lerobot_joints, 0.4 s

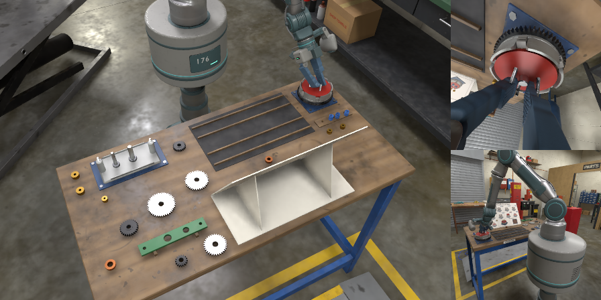R joints -33 41 120 43 -23 -20, 564 272 76, 62 8 -78, -13 99 0, 17. Torso joints 274. Base. Camera 1384 -624 1084, -55 32 -77, 52 86 -1
{"j1.pos": -33.5, "j2.pos": 41.5, "j3.pos": 120.3, "j4.pos": 43.1, "j5.pos": -23.5, "j6.pos": -19.8, "grip.pos": 19, "t1.pos": 274.5, "forward.pos": 0.0, "left.pos": 0.0, "turn_left.pos": 0.0}

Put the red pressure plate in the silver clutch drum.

{"j1.pos": -33.7, "j2.pos": 41.7, "j3.pos": 120.3, "j4.pos": 44.0, "j5.pos": -23.6, "j6.pos": -20.1, "grip.pos": 35, "t1.pos": 274.4, "forward.pos": 0.0, "left.pos": 0.0, "turn_left.pos": 0.0}
